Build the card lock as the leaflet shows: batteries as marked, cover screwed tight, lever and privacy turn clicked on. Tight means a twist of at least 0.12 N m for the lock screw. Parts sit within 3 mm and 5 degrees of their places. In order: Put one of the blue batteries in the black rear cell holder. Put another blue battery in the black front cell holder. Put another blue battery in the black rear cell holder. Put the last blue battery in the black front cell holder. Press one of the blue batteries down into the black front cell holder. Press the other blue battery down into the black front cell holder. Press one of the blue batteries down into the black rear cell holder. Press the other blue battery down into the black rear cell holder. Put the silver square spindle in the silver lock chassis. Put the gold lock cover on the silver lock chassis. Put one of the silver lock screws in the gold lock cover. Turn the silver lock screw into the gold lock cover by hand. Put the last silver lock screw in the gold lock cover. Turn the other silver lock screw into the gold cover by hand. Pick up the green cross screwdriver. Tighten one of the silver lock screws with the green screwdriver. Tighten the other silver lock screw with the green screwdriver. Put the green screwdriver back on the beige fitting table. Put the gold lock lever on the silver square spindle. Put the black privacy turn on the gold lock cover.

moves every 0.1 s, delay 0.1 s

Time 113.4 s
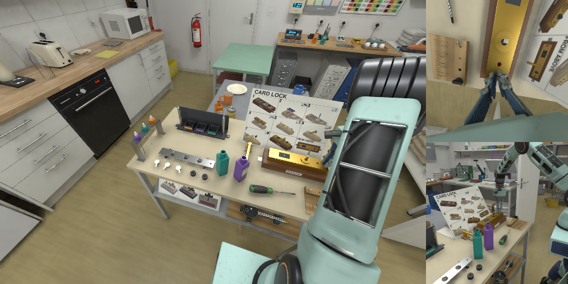C547 R626647354500600501497499600007e565533308

R501501500499559499500
R501501500500559500500
R501501500500559500500
R501502500499559499500
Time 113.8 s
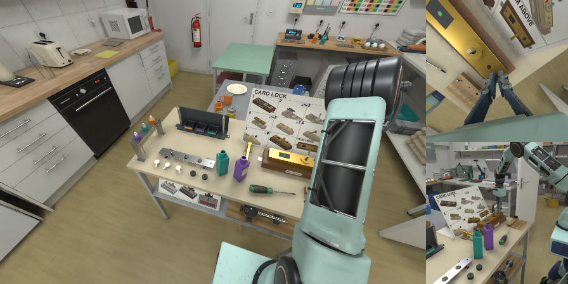C547 R626647354500600500569500572007e560536313

R501502500499559499500
R501502500499558500500
R501502500500546500500
R501502500500521499500
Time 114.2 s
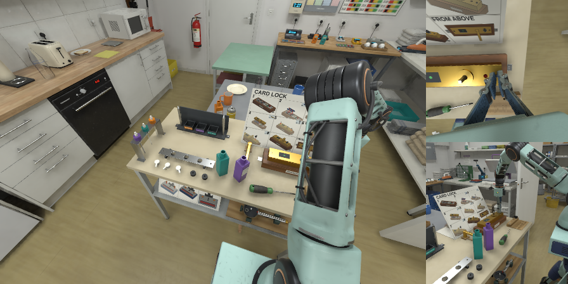C547 R626647354500600500598500480007e555541318

hold
R501502500499501500500
hold
R501502500500499500500
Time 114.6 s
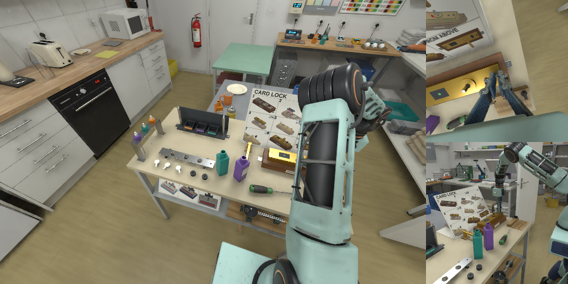C547 R626647354500600500592500461007e553542319

hold
hold
R501502500500499500515
R501502500500499500511
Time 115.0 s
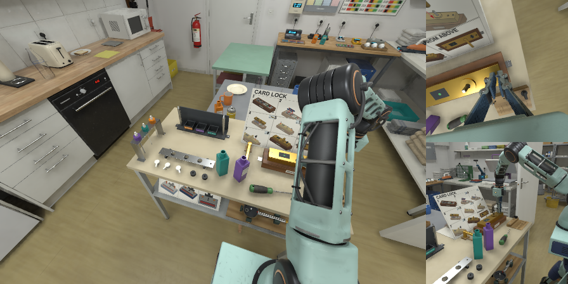C547 R626647354500600500592500461007e553542319

hold
R499502499
hold
hold
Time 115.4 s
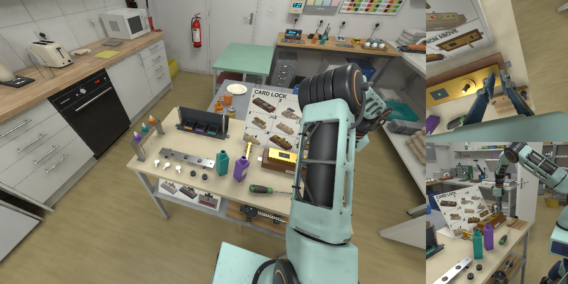C547 R626647354500600500592500461018e553542319

R499502499500486500500e501500500
R499502499500463500500
R499503499500446500500
R500503498499440500500
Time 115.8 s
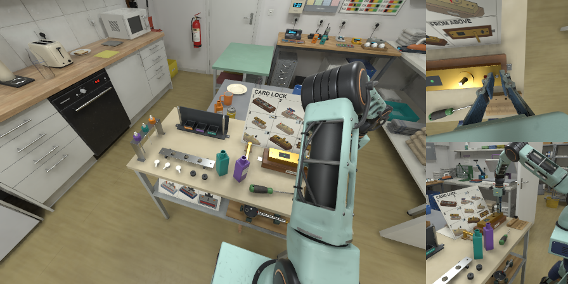C547 R626647355501600501600499496018e554541318

R500503498499440500500
R500503499500440501500
R500502499500440501500
R499502499500441500500
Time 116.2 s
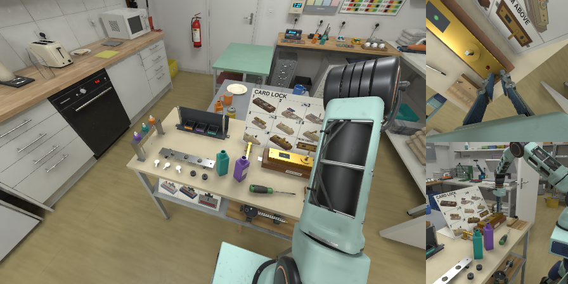C547 R626647354500600501565499576018e560536313

R499502500500440500500
R499502499500440500500
R501502499500441501500
R500502499499442501500
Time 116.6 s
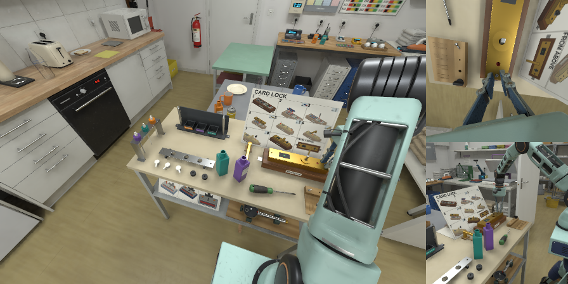C547 R626647354501600501480499598018e566532308

R500502501500441500500e511497491
R499502501500442500500
R499502500500441500500
R500502499500441500500
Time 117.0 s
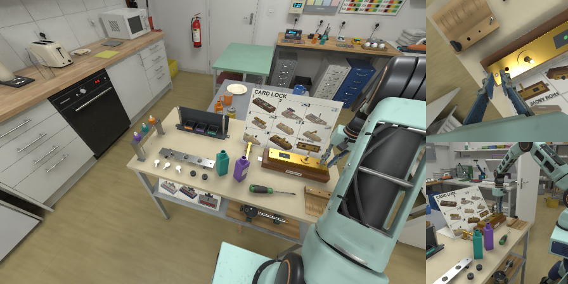C547 R626647354501600500411501546018e571531303

R500502499500441500500
R500502499500442500500
R500502499500442500500
R500502499500441500500
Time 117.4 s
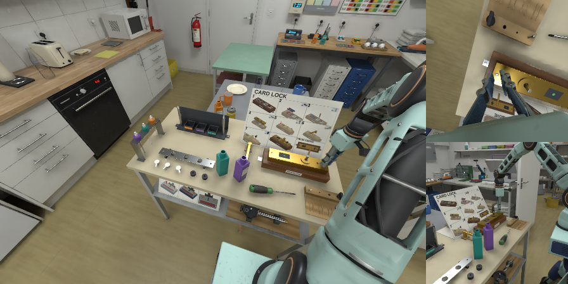C547 R626647354501600501409501459018e577530298

R501501499500442500500
R501501500500442500500
R500501500500441500500
R500501500500442500500
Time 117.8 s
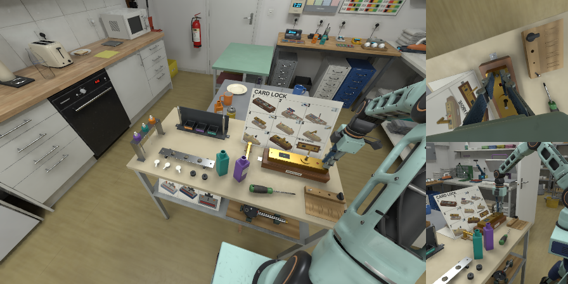C547 R626647354500600500475500403018e584530293

R501501501500442500500
R501501501500441500500e512504491
R500501500500455500500
R499501499500478500500
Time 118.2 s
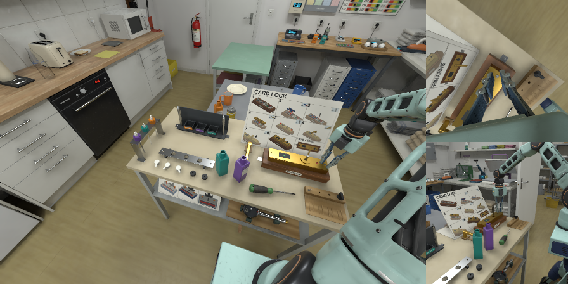C547 R626647354500600500550500414018e589532288

hold
hold
R500501500500501500491
R500501500500501500491
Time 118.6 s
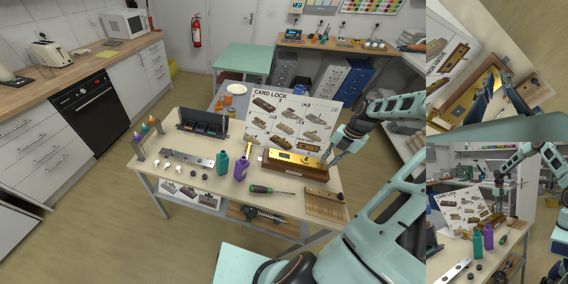C547 R626647354501600500567500425018e590532287

R500501500500501500491
R500500500500501500491
hold
hold
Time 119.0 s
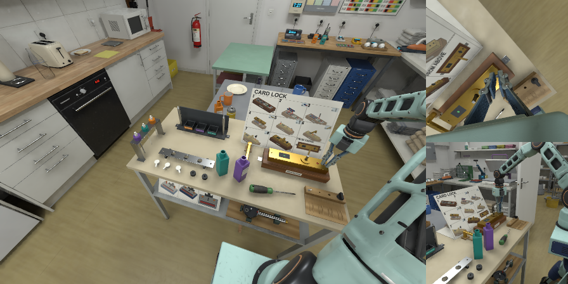C547 R626647354500600500566500425008e590532287

R500500500500504500500
R500500500500525500500
R500500500500547500500
R500500500500557500500
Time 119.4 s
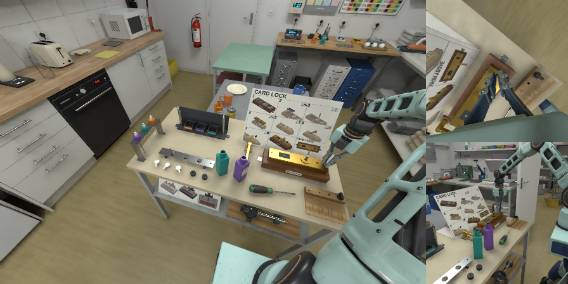C547 R626647354500600500553500415008e589532288

R500500500500558500500
R500500500500559500500
R500500501500559500500
R500500501499559500500
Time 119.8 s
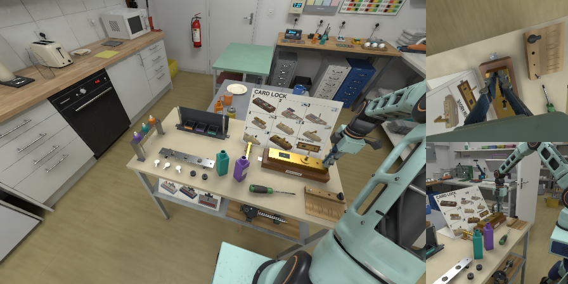C547 R626647354500600501458501409008e584530292

R500501501499559500500
R500501501500559500500
R500501501500558500500
R500501501500558500500
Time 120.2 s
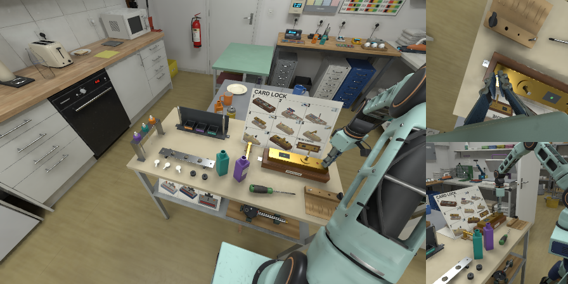C547 R626647354500600500403500476008e578530297

R500501501500559500500
R501501501500560500500
R501501501500560500500e484505514
R501501501500558500500
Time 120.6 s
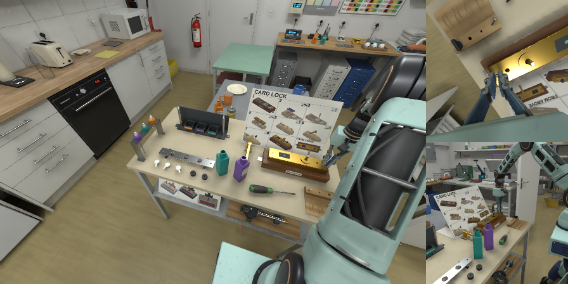C547 R626647354500600500415500552008e572531302

R501501501499558500500
R501501500499558500500
R500501500500559499500
R500501500500559499500
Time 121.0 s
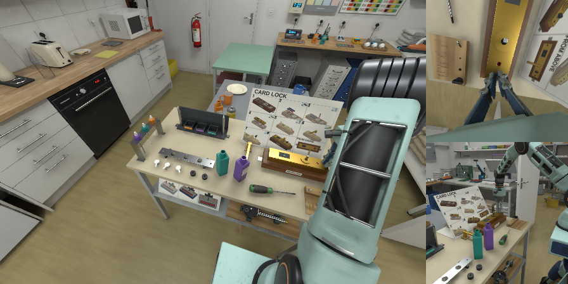C547 R626647354500600500486500599007e566533308

R500501500500559500500
R500502500499558500500
R500502501499559500500
R500502501500560500500
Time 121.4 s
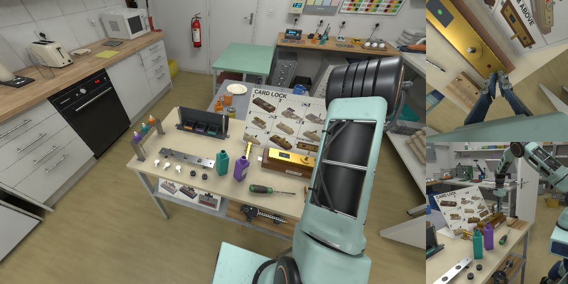C547 R626647354500600500576500565008e560536313

R500502500500560499500
R501502500499559499500
R501502500499555500500e488514513
R501502500500535500500
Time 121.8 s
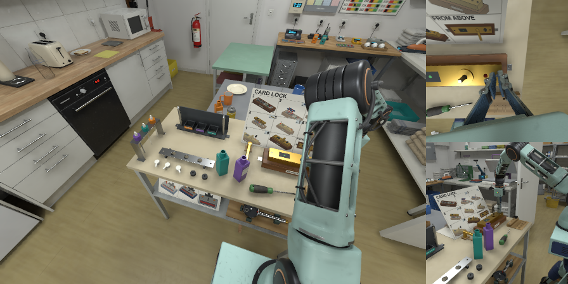C547 R626647354500600500598500481007e555540317

hold
hold
R500502499499500500500
hold
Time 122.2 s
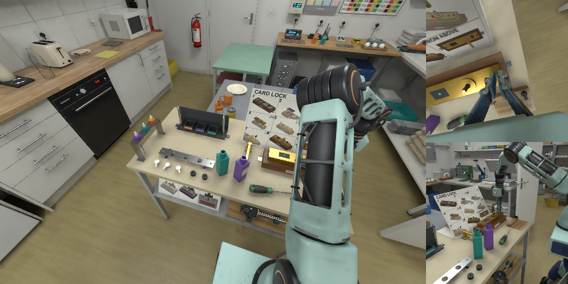C547 R626647354500600501592500461007e553542319

hold
R501502499500499500515
R501502499500499500511
hold
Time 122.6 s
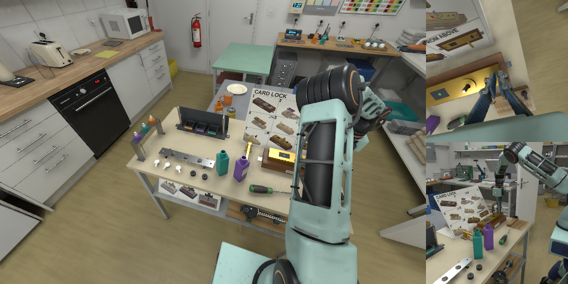C547 R626647354500600500592500461008e553542320

hold
R499501500
R499497500
R499491499500498500500
